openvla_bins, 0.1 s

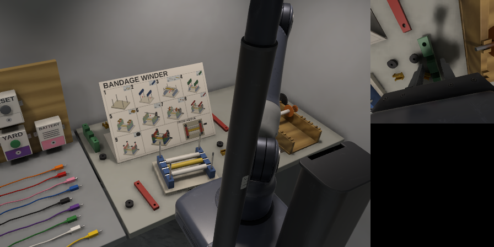R 252 37 1334, -4 81 59, 88 -25 40, 42. Base. Camera 851, 4 -81 -59

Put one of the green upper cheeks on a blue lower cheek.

128 128 128 128 128 128 97 128 128 128
